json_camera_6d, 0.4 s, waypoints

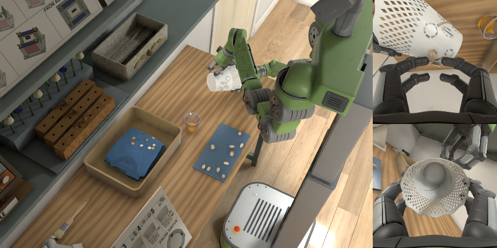R 227 -226 2028, -89 24 -40, -22 -97 -8, 112, tips 18 -65 147, 18 64 147, -18 64 147, -18 -62 147. L 143 -257 1956, -28 41 87, -64 60 -48, 21, tips 19 19 131, 18 -18 131, -18 -18 130, -18 18 130. Base. Camera 1606, 3 -62 -78
{"right": {"position": [0.227, -0.226, 2.028], "rotation": [0.408, -0.020, -0.913, -0.223, -0.972, -0.078], "gripper": 0.112, "thumb": [0.018, -0.065, 0.147], "index": [0.018, 0.064, 0.147], "middle": [-0.018, 0.064, 0.147], "ring": [-0.018, -0.062, 0.147]}, "left": {"position": [0.143, -0.257, 1.956], "rotation": [0.718, 0.690, -0.091, -0.638, 0.600, -0.484], "gripper": 0.021, "thumb": [0.019, 0.019, 0.131], "index": [0.018, -0.018, 0.131], "middle": [-0.018, -0.018, 0.130], "ring": [-0.018, 0.018, 0.130]}, "base": [0.000, 0.000, 0.000]}

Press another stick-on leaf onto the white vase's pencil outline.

{"right": {"position": [0.227, -0.226, 2.028], "rotation": [0.411, -0.021, -0.912, -0.221, -0.972, -0.077], "gripper": 0.097, "thumb": [0.018, -0.035, 0.150], "index": [0.020, 0.025, 0.148], "middle": [-0.016, 0.023, 0.148], "ring": [-0.015, -0.024, 0.148]}, "left": {"position": [0.143, -0.255, 1.961], "rotation": [0.718, 0.690, -0.090, -0.637, 0.600, -0.483], "gripper": 0.021, "thumb": [0.019, 0.019, 0.131], "index": [0.018, -0.019, 0.131], "middle": [-0.018, -0.017, 0.130], "ring": [-0.018, 0.018, 0.130]}, "base": [0.000, 0.000, 0.000]}
